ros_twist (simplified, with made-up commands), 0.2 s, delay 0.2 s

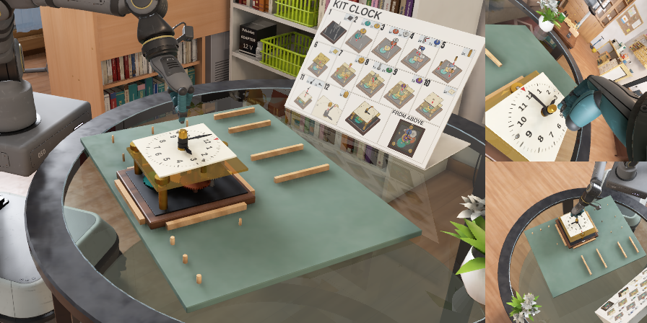R 587 -158 167, 0 0 -100, 76 -66 0, 0, tips 18 37 67, 15 38 104, 5 37 62. Base. Camera 1010 -1084 649, -27 83 -49, 95 33 3

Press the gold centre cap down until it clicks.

twist: {linear: {x: 0.000, y: 0.000, z: 0.000}, angular: {x: 0.00, y: 0.00, z: 0.00}}
gripper: {position: 0.000}
thumb: {thumb_x: 0.000, thumb_y: 0.000, thumb_z: 0.000}
index: {index_x: 0.000, index_y: 0.000, index_z: 0.000}
middle: {middle_x: 0.000, middle_y: 0.000, middle_z: 0.000}
cmd_vel: {linear: {x: 0.000, y: 0.000}, angular: {z: 0.00}}
